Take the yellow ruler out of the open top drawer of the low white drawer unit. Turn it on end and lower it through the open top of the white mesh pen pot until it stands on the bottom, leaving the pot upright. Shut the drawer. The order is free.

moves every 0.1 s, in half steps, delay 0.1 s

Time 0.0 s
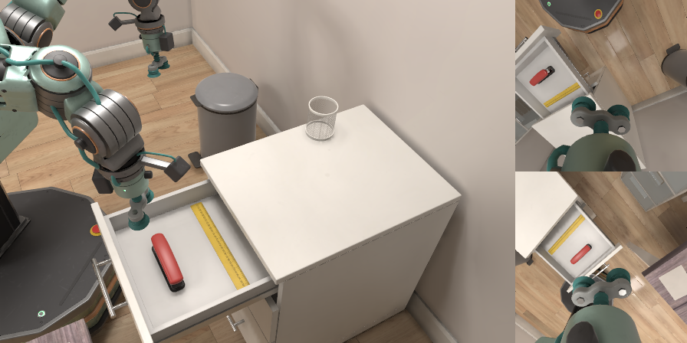C546 R460651372507599508500508400040e378585373 L445676504507599486535511593040e408604573

hold
L503502495500502500500
L505504485500506500500e517502488
L513510468503514499500e534502474
L521516450503522499500e546494453
L528520436505528498500e551484433
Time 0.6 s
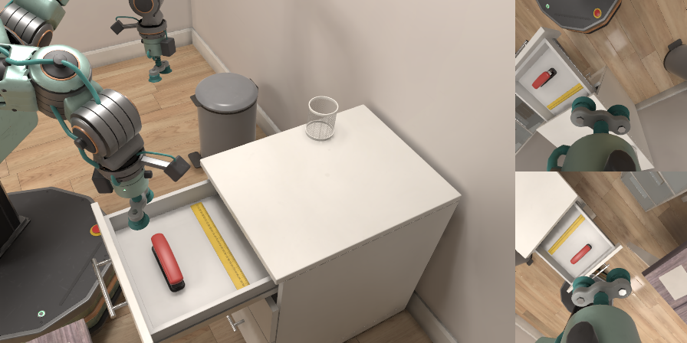C546 R460651372507599508500508400040e378585373 L447677500506599486542510590040e412604570

L532524427505534498500e551480418
L534526423504536497500e549484415
L534526423504536497500e543486412
L532528427504538497500e537488411
L530528430504538497500
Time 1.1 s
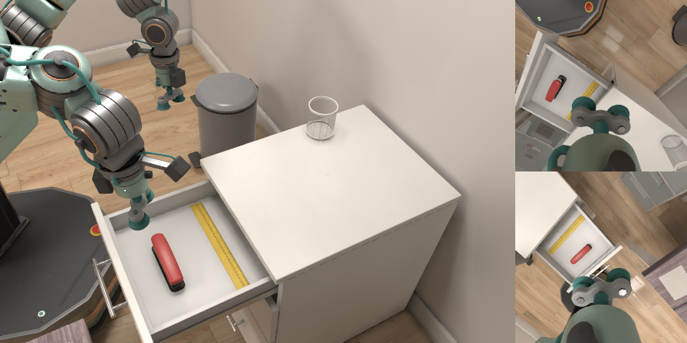C546 R460651372507599508500508400040e378585373 L455684480503599490568505573040e425599549

L529528432504536495500
L529528434504536495500
L530528437504538497500
L529530438504538497500
L527530442504536497500
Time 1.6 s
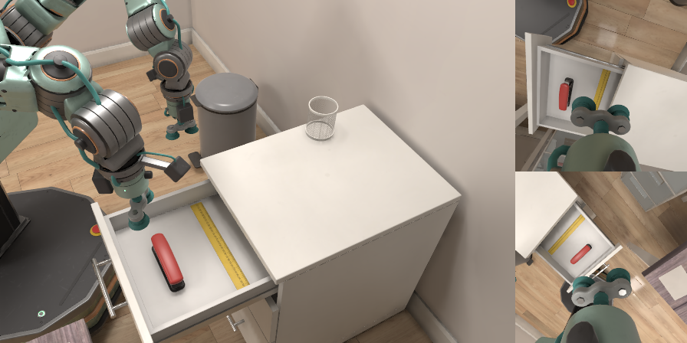C546 R460651372507599508500508400040e378585373 L463692462502600493589501546040e433600526

L525530446506536496500
L525530447506538496500
L524532449504538497500
L523532451504536497500
L523532456504536497500
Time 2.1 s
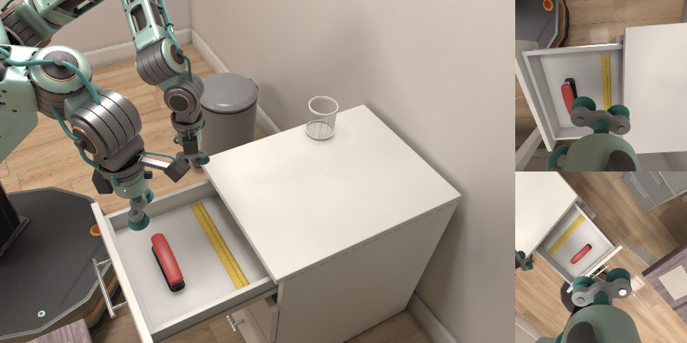C546 R460651372507599508500508400040e378585373 L470701448502600497599499513040e437604506

L520532457504536495500
L519532458504536495500
L518534462505536498500
L519534465505536498500
L518534466504536497500
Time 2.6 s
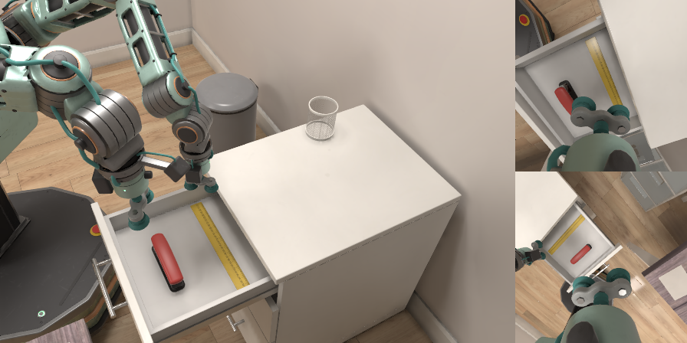C546 R460651372507599508500508400040e378585373 L475710437503600501598497479040e438611489

L516536470504536497500
L516536475504536495500
L514536474506536496500e499536464
L514536475505536498500e498536466
L512536479505536498500e496532467
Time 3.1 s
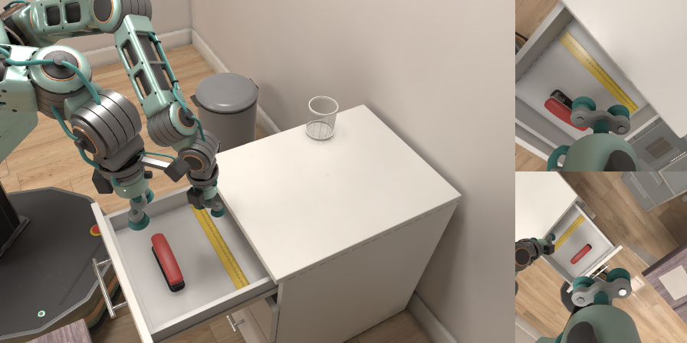C546 R460651372507599508500508400040e378585373 L480719429506600504585497448040e437620477

L513536482504538495500
L512538484504536495500
L509540486505536498500
L510542489505536498500
L511544492504532497500
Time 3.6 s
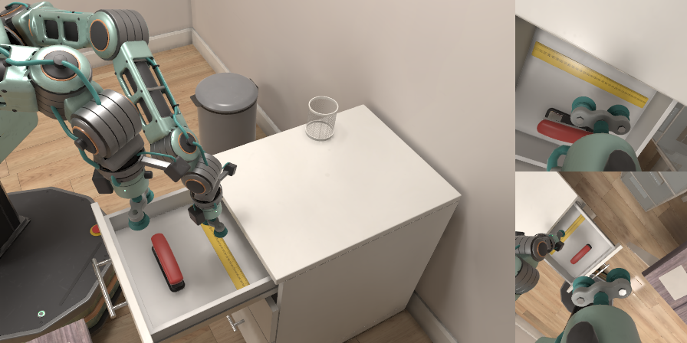C546 R460651372507599508500508400040e378585373 L483730425510599507563499422040e436629468

L508548493504526497500
L508542497501518498500
L505534498501510498500
L504520500501504498500
L501508498500502500500
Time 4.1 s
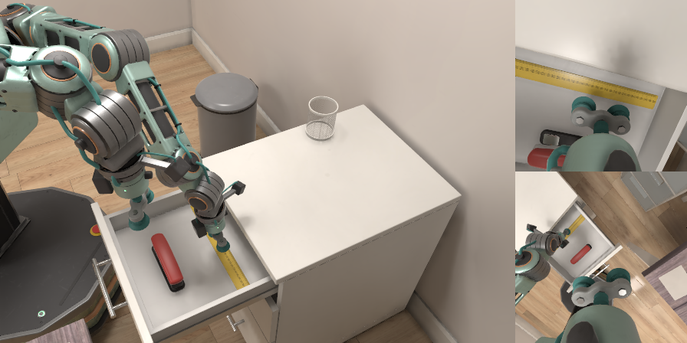C546 R460651372507599508500508400040e378585373 L485741423512599507548500412040e435638464

hold
hold
L504512502
L507528503
L512544503
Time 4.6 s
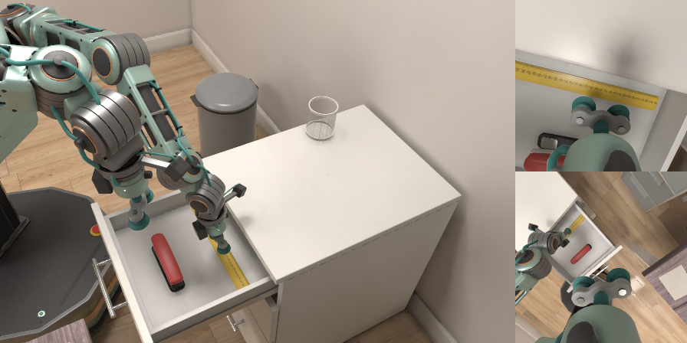C546 R460651372507599508500508400040e378585373 L485743423512599507547500412040e436640463

L514554504500502500460
L509552504
L505544503
L504532502
L504524502
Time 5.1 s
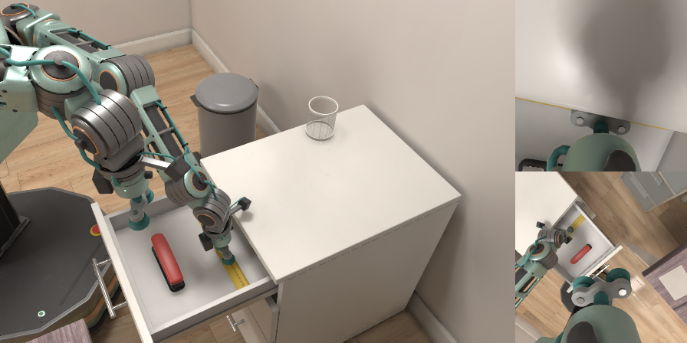C546 R460651372507599508500508400040e378585373 L488755424512599507546501411000e436652462

L502516501
L500510500
hold
hold
hold
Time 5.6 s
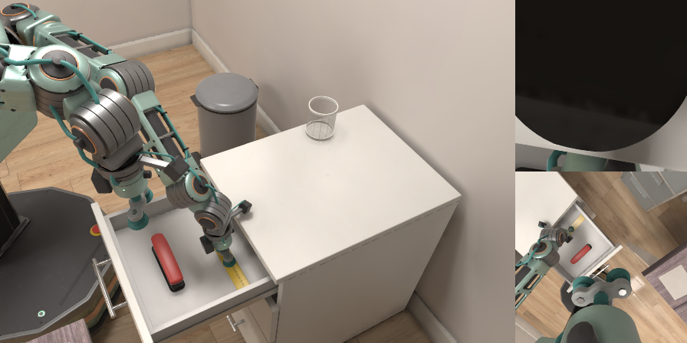C546 R459651372507599508500508400040e378585373 L488758424512599507546501411000e436656462

L500498500
L498484499
L495456497
L493432497
L494414499499498497500
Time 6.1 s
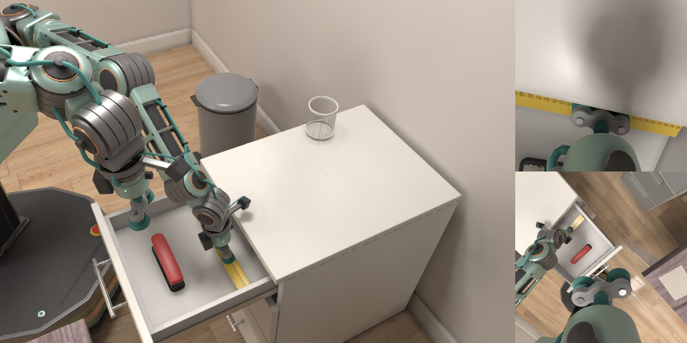C546 R460651372507599508500508400040e378585373 L487752424513599506546500411000e436651462

L499406502497496496500
L511402510494494493500
L523400517490492489500
L533400524488488483500
L540402528485486480500
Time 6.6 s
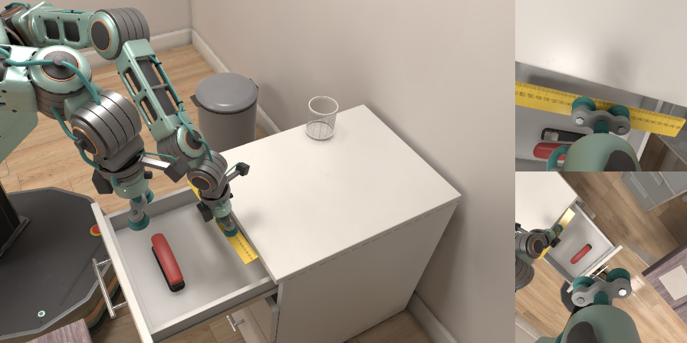C546 R460651372507599508500508400040e378585373 L490726426520598501550491414000e436629469

L546404535483486479500
L548408540483486479500
L550410543484486477500
L551412546484484477500
L553416551484484477500
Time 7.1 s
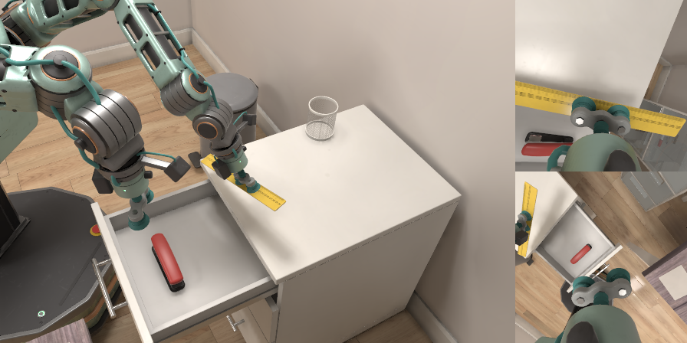C546 R460651372507599508500508400040e378585373 L503701436540591491557468424000e435611484

L553422556484484477500
L556426559482484476500
L558428565481484474500
L558430569481484474500
L557434571481484474500
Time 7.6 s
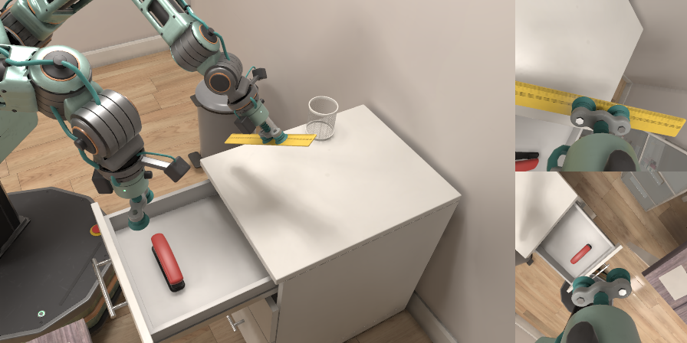C546 R460651372507599508500508400040e378585373 L518681452561578485557444440000e433601500

L557440573481482474500
L557444577481482474500
L558450580481482474500
L557454582480482473500
R500500500 L556460583480484473500
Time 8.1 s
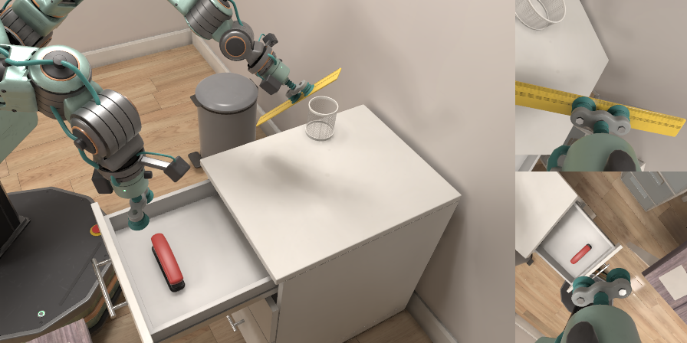C546 R460651372507599508500508400040e378585373 L533666473580558485549422461000e433598516

L556464583480484471500
L555470585482482472500
L554474587481482474500
L554478587480482473500
L552482586480482473500
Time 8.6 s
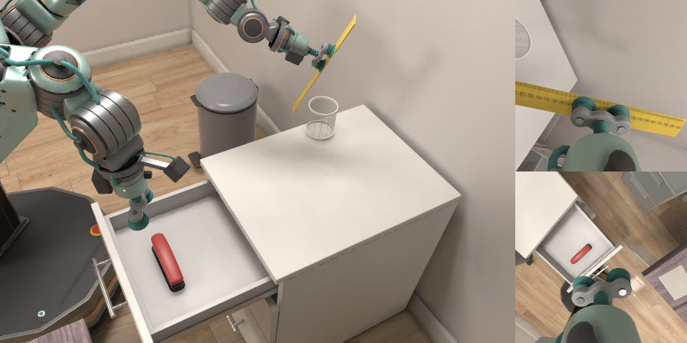C546 R460651372507599508500508400040e378585373 L548657495593534490532407483000e435603530

L547486579483484475500
L541490568486486478500
L528494548490490484500
L517496530493494490500
L507498514496498494500
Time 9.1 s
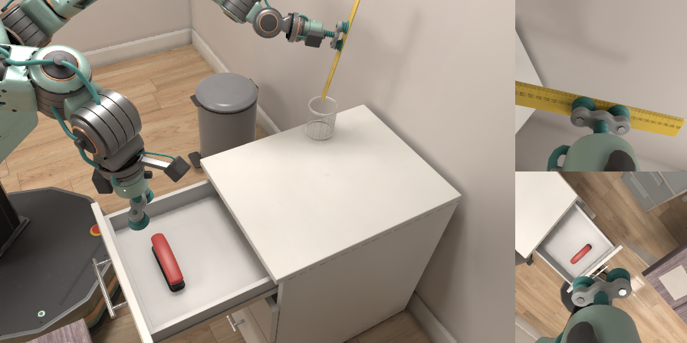C546 R460651372507599508500508400040e378585373 L558654513599515499515401499000e439612538

hold
L500500500500500500500
hold
L501502498
L501510498e503502493
L502522501501500498500e506508492
